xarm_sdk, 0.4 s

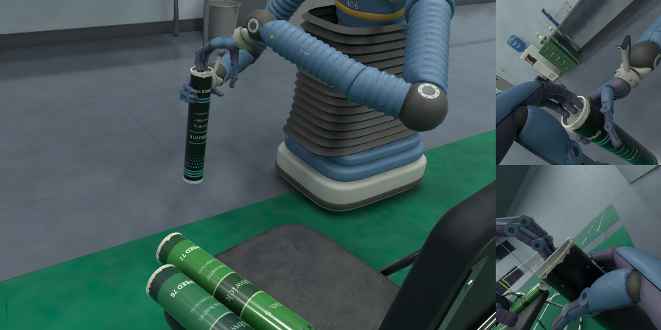R 691 -10 498, 17 98 2, 98 -17 4, 67, tips 11 1 144, 22 84 143, 6 82 142, -11 88 137. L 666 7 558, 12 -21 -97, -42 88 -24, 92, tips 15 12 142, 23 -95 142, 6 -94 142, -10 -96 138. Camera 1385 1251 1080, -49 -71 -50, -84 53 7
right.set_servo_cartesian([690.9, -10.4, 498.0, 69.8, -87.5, -169.7])
right.set_gripper_position(493)
right.move_thumb(10.9, 0.9, 143.8)
right.move_index(22.1, 84.3, 142.5)
right.move_middle(5.6, 82.5, 142.4)
right.move_ring(-10.7, 87.7, 136.6)
left.set_servo_cartesian([666.1, 7.2, 557.7, -166.2, 1.0, -154.2])
left.set_gripper_position(671)
left.move_thumb(15.1, 12.2, 141.6)
left.move_index(23.2, -94.9, 142.4)
left.move_middle(6.1, -94.1, 142.1)
left.move_ring(-10.4, -95.6, 137.6)

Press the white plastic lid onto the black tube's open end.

right.set_servo_cartesian([690.9, -10.5, 498.4, 75.2, -87.4, -175.1])
right.set_gripper_position(341)
right.move_thumb(11.6, 28.1, 146.2)
right.move_index(21.7, 65.8, 139.3)
right.move_middle(6.5, 75.5, 140.4)
right.move_ring(-9.7, 82.3, 136.3)
left.set_servo_cartesian([664.9, 12.0, 562.2, -166.4, 1.7, -154.2])
left.set_gripper_position(666)
left.move_thumb(15.3, 11.4, 141.8)
left.move_index(23.1, -94.0, 141.7)
left.move_middle(5.9, -93.0, 142.4)
left.move_ring(-10.3, -95.8, 137.6)
